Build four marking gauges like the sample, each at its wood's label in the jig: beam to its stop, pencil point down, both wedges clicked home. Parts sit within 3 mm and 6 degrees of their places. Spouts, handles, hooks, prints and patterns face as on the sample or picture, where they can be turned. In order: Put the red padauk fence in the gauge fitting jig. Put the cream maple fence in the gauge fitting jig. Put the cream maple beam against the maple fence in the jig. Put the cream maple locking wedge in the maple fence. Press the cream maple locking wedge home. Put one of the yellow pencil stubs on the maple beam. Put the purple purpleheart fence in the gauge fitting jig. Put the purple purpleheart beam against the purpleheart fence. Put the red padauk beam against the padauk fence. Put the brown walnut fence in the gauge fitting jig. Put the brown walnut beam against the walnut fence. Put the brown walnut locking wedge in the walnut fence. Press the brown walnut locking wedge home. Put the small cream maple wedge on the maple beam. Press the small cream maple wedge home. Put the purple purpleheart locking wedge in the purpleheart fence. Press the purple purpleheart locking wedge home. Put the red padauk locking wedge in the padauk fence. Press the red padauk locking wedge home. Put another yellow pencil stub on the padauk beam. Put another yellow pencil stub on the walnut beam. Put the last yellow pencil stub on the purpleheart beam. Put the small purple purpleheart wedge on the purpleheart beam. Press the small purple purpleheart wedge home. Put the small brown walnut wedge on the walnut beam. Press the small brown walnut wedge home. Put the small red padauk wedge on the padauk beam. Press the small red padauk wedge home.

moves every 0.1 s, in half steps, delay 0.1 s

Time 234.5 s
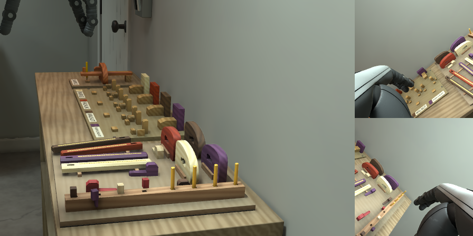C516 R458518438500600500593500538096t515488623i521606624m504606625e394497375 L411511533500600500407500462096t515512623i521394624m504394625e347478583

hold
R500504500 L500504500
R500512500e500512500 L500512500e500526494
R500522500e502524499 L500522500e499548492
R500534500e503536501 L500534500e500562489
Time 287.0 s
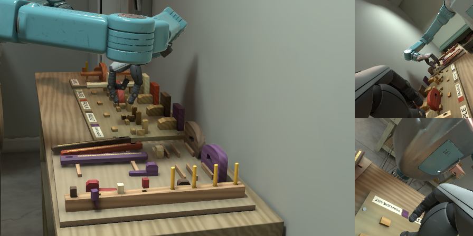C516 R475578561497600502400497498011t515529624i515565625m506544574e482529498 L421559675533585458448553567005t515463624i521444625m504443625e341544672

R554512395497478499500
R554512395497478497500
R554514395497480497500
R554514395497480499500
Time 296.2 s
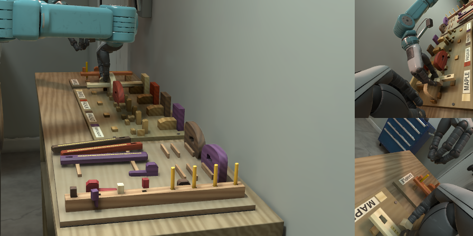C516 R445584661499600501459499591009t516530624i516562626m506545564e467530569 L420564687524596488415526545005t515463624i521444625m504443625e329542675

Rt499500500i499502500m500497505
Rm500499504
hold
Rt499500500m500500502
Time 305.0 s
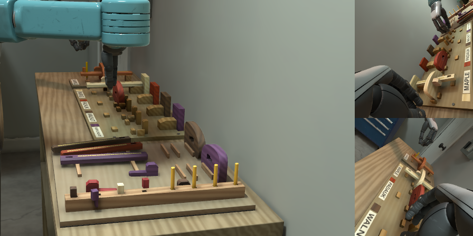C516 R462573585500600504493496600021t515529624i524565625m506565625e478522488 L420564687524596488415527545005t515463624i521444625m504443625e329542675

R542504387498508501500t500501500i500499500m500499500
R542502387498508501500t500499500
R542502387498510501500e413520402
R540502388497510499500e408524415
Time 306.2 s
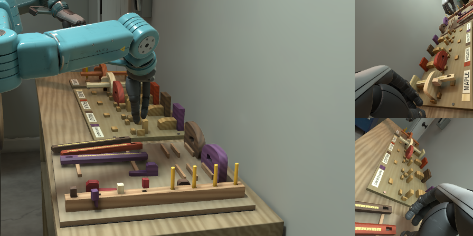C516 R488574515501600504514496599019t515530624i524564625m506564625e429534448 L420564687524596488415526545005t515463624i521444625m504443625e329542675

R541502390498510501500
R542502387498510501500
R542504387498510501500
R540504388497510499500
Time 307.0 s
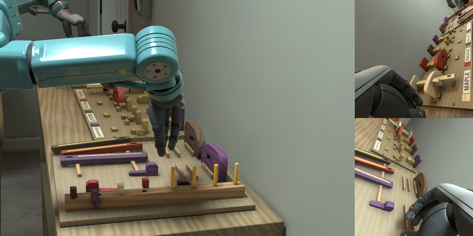C516 R504575469501600504528496596020t515530624i524564625m506564625e430534448 L420564687524596488415526545005t515463624i521444625m504443625e329542675

R523502445497504499500
R514500470497504499500
hold
R501500497
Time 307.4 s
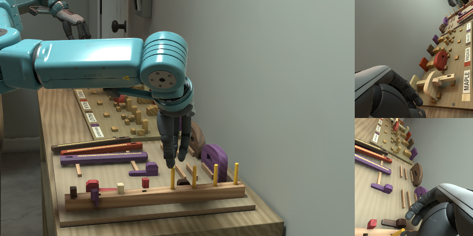C516 R507576461501600504530496595020t515530624i524564625m506564625e434533449 L420564687524596488415526545005t515463624i521444625m504443625e329542675

hold
hold
R500506500
R500514500
R500526500
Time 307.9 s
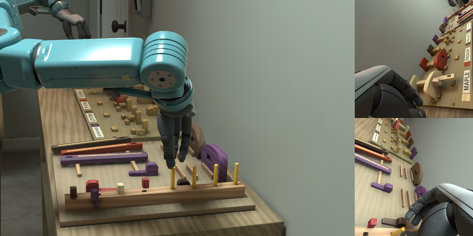C516 R507576461501600503530497595020t515530624i524564625m506564625e434534449 L420564687524596488415526545005t515463624i521444625m504443625e329542675

R500534500
R500530500
R500522500
hold
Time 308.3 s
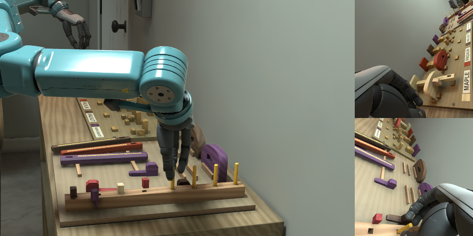C516 R507582461501600503530497595020t515530624i524564625m506564625e434536450 L420564687524596488415526545005t515463624i521444625m504443625e329542675

hold
hold
Rt500504500i500495500m500496500
hold
Rt500504500i500495500m500495500
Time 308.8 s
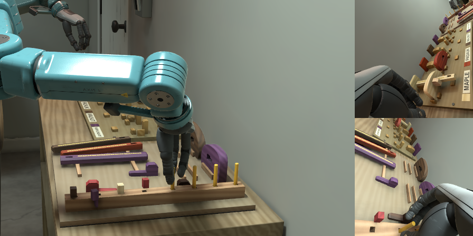C516 R507583461501600503530497595016t515531624i524562626m506562625e434536450 L420564687524596488415526545005t515463624i521444625m504443625e329542675

Rt500504500i500494500m500495500
Rt500504500i500495500m500495500
Rt500504500i500494500m500495500
Rt500504500i500494500m500495500
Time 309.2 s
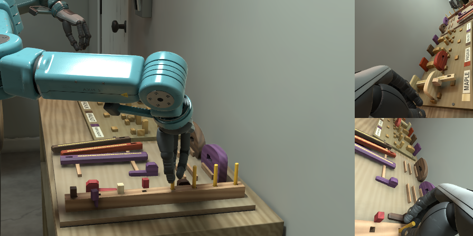C516 R507583461501600503530497595004t515536624i524555626m506556625e434536450 L420564687524596488415526545005t515463624i521444625m504443625e329542675

Rt500504500m500495500
R500496500t500504500
R500488500t500501499m500500499
R500476500t500500499i499498499
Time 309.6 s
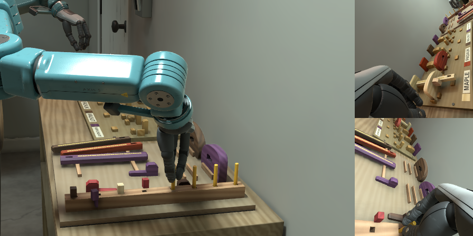C516 R507583461501600503530497595000t515539625i524551626m507552626e434535449 L420564687524596488415526545005t515463624i521444625m504443625e329542675

R500464500
R500464500
R500470500
R500482500
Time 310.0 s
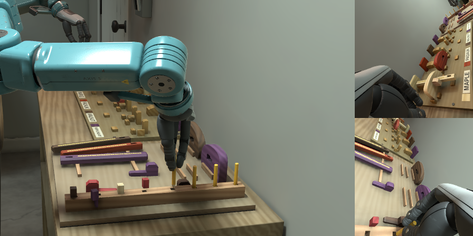C516 R507576461501600503530497595000t515538624i524550625m507553625e434533449 L420564687524596488415526545005t515463624i521444625m504443625e329542675

hold
R501498502
hold
R500500500
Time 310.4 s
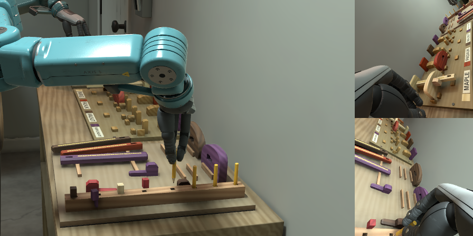C516 R507574461501600503530497595000t515538624i524550625m507553625e434533449 L420564687524596488415526545005t515463624i521444625m504443625e329542675

R498500501
R496500510500498500500
R492500523500496500500
R484500544500494500500
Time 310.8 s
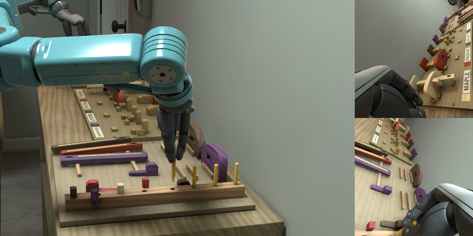C516 R506574464501600503529497596000t515538624i524550625m507553625e433533449 L420564687524596488415526545005t515463624i521444625m504443625e329542675

R477500564500492500500
R469498587500490500500
R464498600501488502500
R460498608501486502500
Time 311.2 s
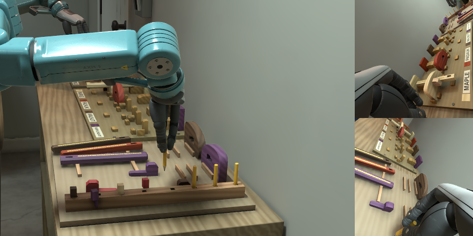C516 R500574480501600503522497597000t515538624i524550625m507553625e428534448 L420564687523596488415526545005t515463624i521444625m504443625e329542675

R459498610502484499500e496506500
R460498612502484499500e503506501
R460498612502486499500e512502504
R461498609501486502500e525498507
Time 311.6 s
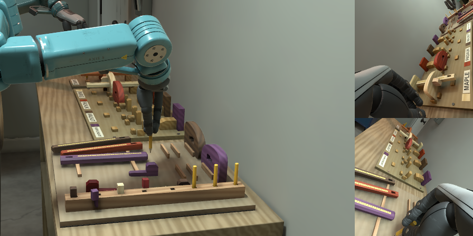C516 R492574503501600503512497599000t515538624i524550625m507553625e428534448 L420564687524596488415526545005t515463624i521444625m504443625e329541674

R459500610501486502500
R461498609502486499500
R459496610502486499500
R460498608503486501500e559490523
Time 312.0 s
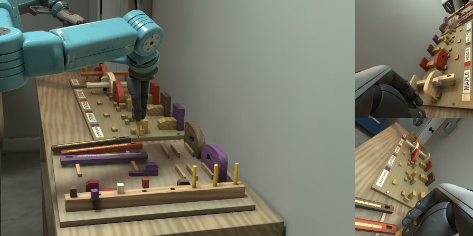C516 R484573526501600502502498600000t515538624i524550625m507553625e437532450 L420564687524596488415526545005t515463624i521444625m504443625e329542675

R461500609503486501500e570490533
R461500609502486499500e574486538
R459498610500486500500e584480550
R459498610500488500500
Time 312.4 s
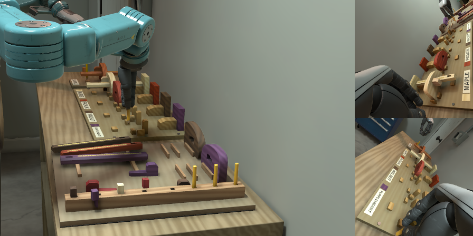C516 R475573549500600503492497600000t515538624i524550625m507553625e452529458 L420564687523596488415526545005t515463624i521444625m504443625e329542675

R461498609502490499500
R461498609503492501500
R461498609503492501500
R461498609502494499500
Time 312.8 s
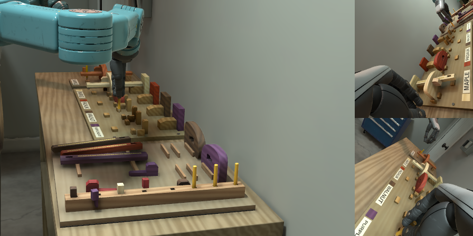C516 R467573572499600503485497599000t515538624i524550625m507553625e470524475 L420564687523596488415526545005t515463624i521444625m504443625e329542675

R461498609502494499500e564478612
R459498610500494500500e555474622
R461498609500494500500e543476625
R461498609502494499500e531484621
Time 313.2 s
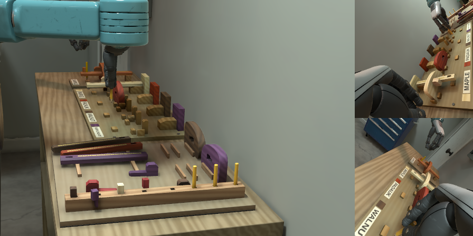C516 R459573595499600502481498598000t515538624i524550625m507553625e482519500 L420564687523596488415526545005t515463624i521444625m504443625e329542675

R461498609502494499500e519490624
R459498610502494499500e509490624
R461498609e498492620
R461496609503494501500e488492616
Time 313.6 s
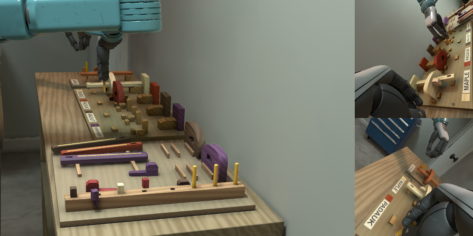C516 R451572618500600503477497597000t515538624i524550625m507553625e484517526 L420564687523596488415526545005t515463624i521444625m504443625e329542675

R461498609503494501500
R461498609502494499500
R462498607500494500500
R468498594
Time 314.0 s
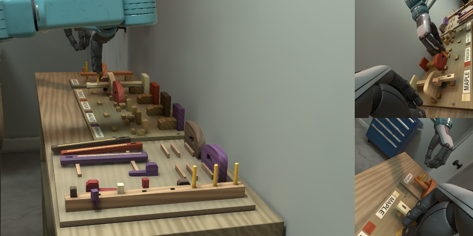C516 R442572640499600503472497596000t515538624i524550625m507553625e479517550 L420564687523596488415526545005t515463624i521444625m504443625e329541675

R474498578502496499500
R483500553
R490500532502498499500
R496498517e491494515
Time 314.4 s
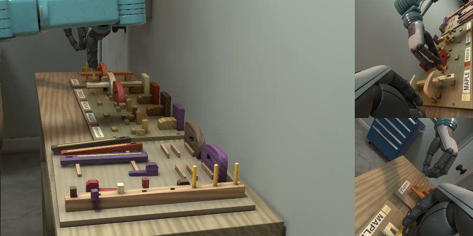C516 R438572652499600503470497595000t515538624i524550625m507553625e473519561 L420564687523596488415526545005t515463624i521444625m504443625e329541675

hold
hold
hold
hold
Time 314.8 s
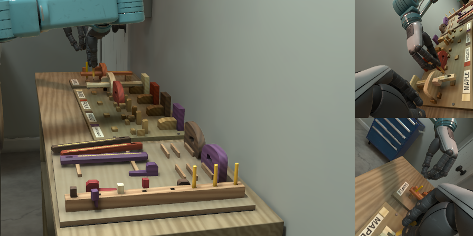C516 R438571653499600503470497595000t515538624i524550625m507553625e472518562 L420564687524596488415526545005t515463624i521444625m504443625e329542675

R501506497503500503500
R500510496507500506500
R501516497
R502520499
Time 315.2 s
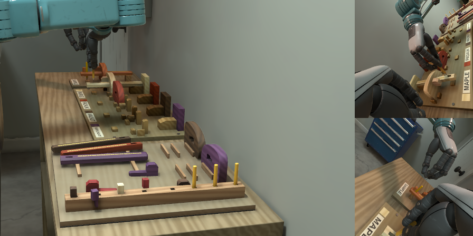C516 R438573653496600506470493595000t515538624i524550625m507553625e474520560 L420564687524596488415526545005t515463624i521444625m504443625e329542675

R500522500
R500524500
R500524500
R500526500
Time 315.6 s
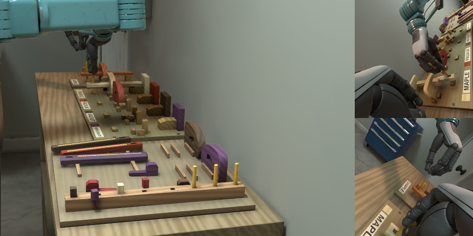C516 R438578653497600506470493595000t515538624i524550625m507553625e473523561 L420564687524596488415526545005t515463624i521444625m504443625e329542675

R500522500
R500516500t500501500i501500500
R500508500i501500500
Rt500499500i500501500m500501500
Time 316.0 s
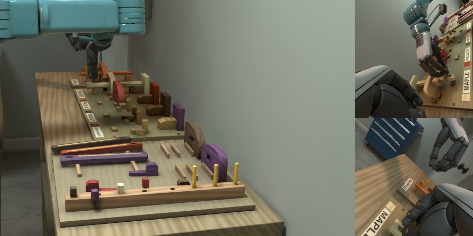C516 R438582653497600506470493595000t515538624i524550625m507553625e473525561 L420564687524596488415526545005t515463624i521444625m504443625e329542675

Rt500498500m500502500
Rt500497500i499502500m500503500
Rt500497500i500503500m500503500
Rt500494500i500508500m500506500
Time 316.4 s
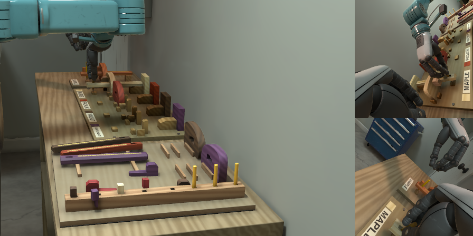C516 R438582653497600506470493595004t515535624i524552625m507556625e473525561 L420564687524596488415526545005t515463624i521444625m504443625e329542675

Rt500494500i500512500m500507500
Rt500496500
hold
hold
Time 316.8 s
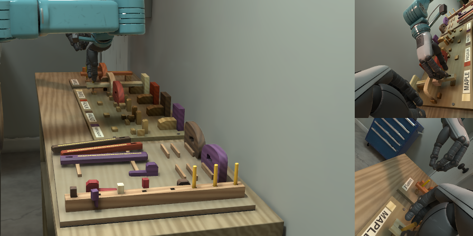C516 R438582653497600506470493595018t515530624i524564625m507563625e473525561 L420564687524596488415526545005t515463624i521444625m504443625e329542675

hold
Rm500501500
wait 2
R500486500
R503468497500502500500
R510452483500506500500
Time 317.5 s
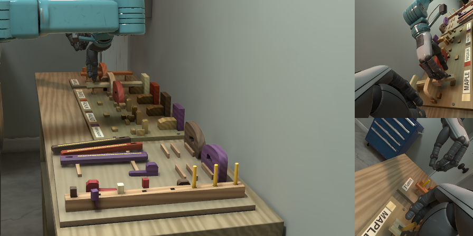C516 R438580653497600506470493595019t515530624i524564625m507564625e474523560 L420564687524596488415526545005t515463624i521444625m504443625e329542675

R521448463500510500500e521460461
R537464437500518500500
R547484415498524501500
R554496402498528501500
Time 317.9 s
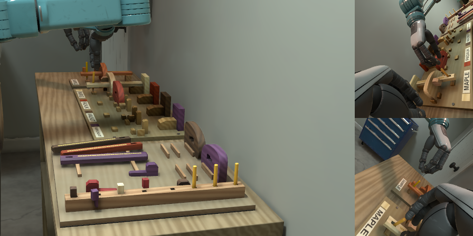C516 R443571643497600507480493598019t515530624i524564625m507564625e480517548 L420564687524596488415527545005t515463624i521444625m504443625e329542675

R559500397498530501500
R561502397498530501500e522498391
R561502397497530499500t500497500i500503500m500504500e514496388
R558500396497530499500t500494500i500505500m500506500e505500387
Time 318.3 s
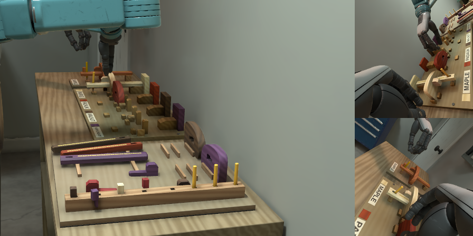C516 R456571622498600507501493600020t515530624i524564625m507564625e485517525 L420564687524596488415527545005t515463624i521444625m504443625e329542675

R558500396497530499500i500505500e497506384
R559498397498530501500e488510384
R559500397498530501500t500499500e479512387
R561502397497530499500
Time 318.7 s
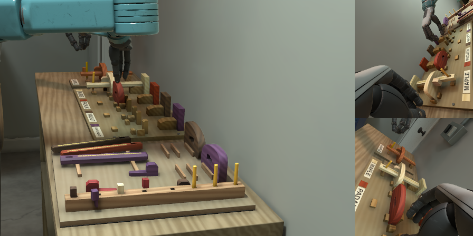C516 R468571600500600506523494597030t515524624i524569625m507570625e482519500 L420564687524596488415526545005t515463624i521444625m504443625e329542675

R561500397497530499500
R559500397496530502500
R559500397496530502500
R559500397497530499500
